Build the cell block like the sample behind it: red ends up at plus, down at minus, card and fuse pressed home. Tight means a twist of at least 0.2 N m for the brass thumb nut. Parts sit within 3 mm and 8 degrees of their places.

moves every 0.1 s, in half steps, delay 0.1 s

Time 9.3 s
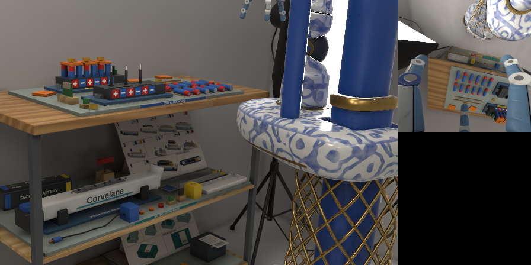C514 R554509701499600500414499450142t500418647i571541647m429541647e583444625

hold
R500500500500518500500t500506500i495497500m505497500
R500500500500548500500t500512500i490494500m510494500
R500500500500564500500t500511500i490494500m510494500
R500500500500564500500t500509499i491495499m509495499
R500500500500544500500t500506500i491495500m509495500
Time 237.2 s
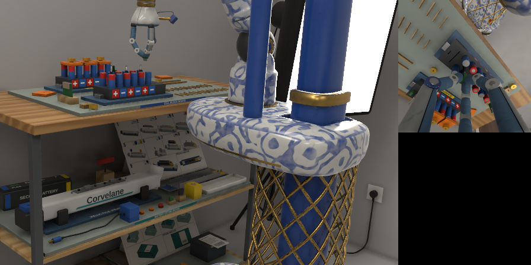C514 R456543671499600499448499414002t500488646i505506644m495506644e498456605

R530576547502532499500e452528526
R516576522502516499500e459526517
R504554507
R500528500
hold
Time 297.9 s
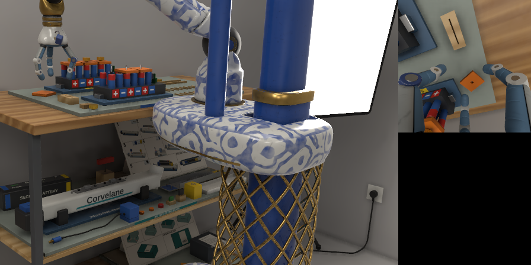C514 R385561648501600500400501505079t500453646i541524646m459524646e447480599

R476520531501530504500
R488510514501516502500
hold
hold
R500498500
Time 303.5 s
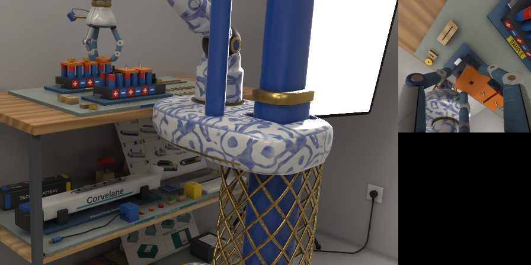C514 R422545644498600500551501586060t500464646i536518646m465518646e465476574

R512512498501516497500
R504504499499506498500
R500500500
hold
hold
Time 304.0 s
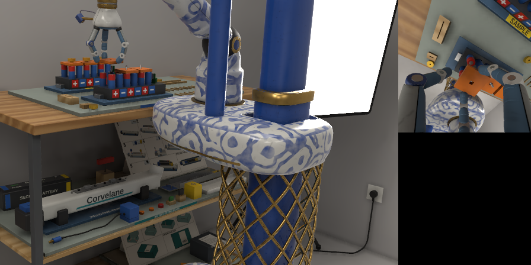C514 R428546643499600500569500572060t500464646i536518646m465518646e465479571

hold
hold
R501504504495498504500
R504510507492496507500
R504518507
R503522503
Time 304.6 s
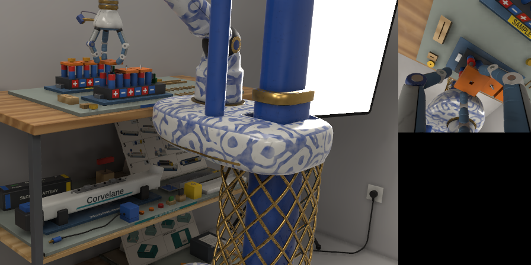C514 R428547644497600497568504574060t500464646i536518646m465518646e465477573

R500524500498500501500
R500520500
R500518500
R500516500
hold
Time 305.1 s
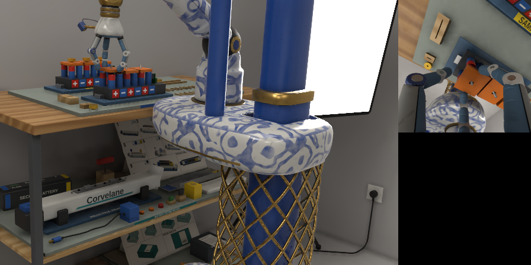C514 R428553644496600495567506574060t500464646i536518646m465518646e463478574

hold
hold
hold
R500500500t500498500i496500500m503501499
Rt500493501i501503501m499503500
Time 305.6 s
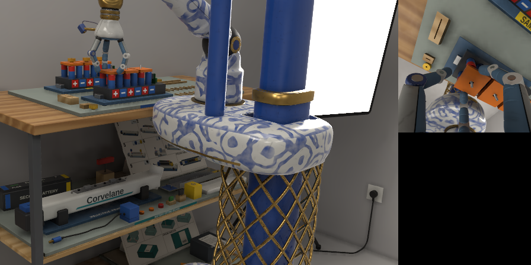C514 R428554644496600495567506574060t500464646i535518646m465518646e463478574

Rt500491501i504505501m496504500
Rm496504500
Rt500496500i503503500
Ri501501500
hold
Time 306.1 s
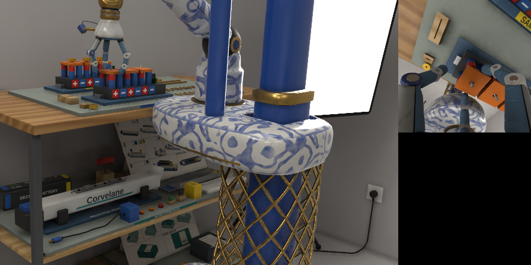C514 R428554644496600495567506574074t500455647i539523647m461522646e463478574

R500494500
R500472500
R501450502500494500500t500503500i497498500m502499500
R504456511503474501500t500508500i493496500m507496500e513478513
R506474523503450501500t500512500i489494500m510494500e509474522
R507492529503436501500t500512500i489494500m510494500
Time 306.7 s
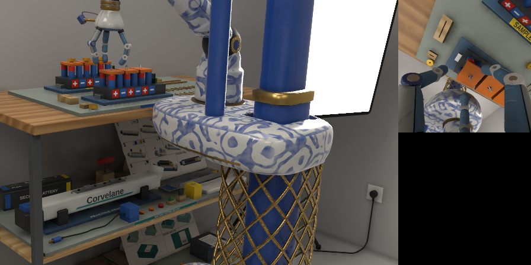C514 R428547644496600496564506576072t500456647i538522647m462522646e465475575

R508500531503432501500t500512500i489494500m510494500
R508502531503432503500t500502500i498499499m501499500
R506502532503432503500t500504499i494496498m506497499
R508502531503430501500t500502500i497498500m502499500e511472539
R508504531503430501500t500504500m504498500e511474539
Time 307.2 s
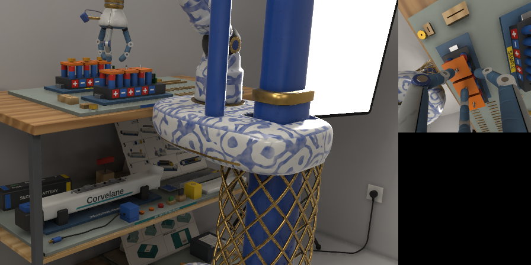C514 R430546653497600496504504600044t500471646i525515646m473515646e469465585

R507504529503432501500t500500501i501501500m500500501e513472540
R507502529503432501500t500503499i496498498m504497499e516472541
R506502532503432503500t500501500i499499500m501499500e516476543
R506504532503432503500t500502499i498499500m502499499e516478543
R507502529503432501500t500505499i495497499m506497498e516480541
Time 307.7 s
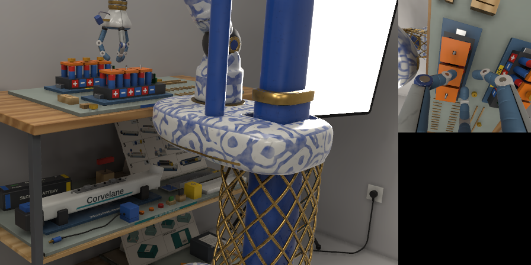C514 R432547661497600497444501583034t500475646i521512646m478513646e472458596

R507502529503430501500t500500501i501500501m500500501e514482542
R507502529503430501500t500501500i498499500m502499500
R508504531503432501500t500498501i503502501m498501501
R508504531503432501500
R507502529503432501500e507494534
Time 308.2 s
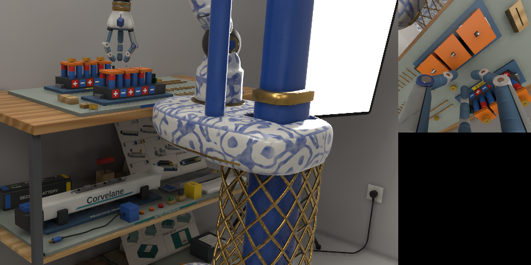C514 R434547668498600498408499538030t500477646i520511646m480512646e476454608

R506502530503430501500t500499500e504496530
R506504532502430499500e502496531
R508504531502432499500e504496530
R508502531503432501500e505498528
R508502531503432501500e502498527
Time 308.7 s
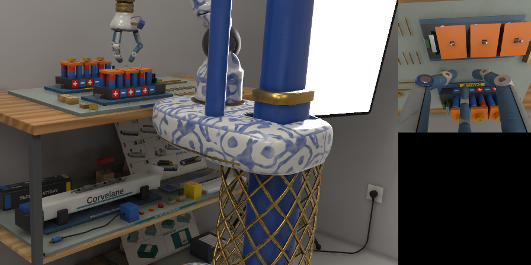C514 R436549677499600498403498475034t500475647i522513646m479512646e477452617

R508502531502430499500e500500527
R507502529502430499500e500500527
R507502529501432502500e502502525
R507504529501432502500
R508504531502430499500
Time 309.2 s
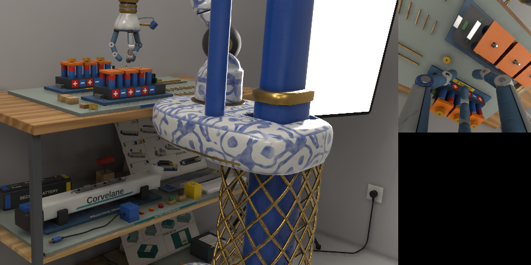C514 R437549685499600499437499422034t500475647i522513646m479512646e478452624

R508504531502430499500
R507504529502432499500
R506510530502432499500
R507520529500432500500
R507536527500440500500
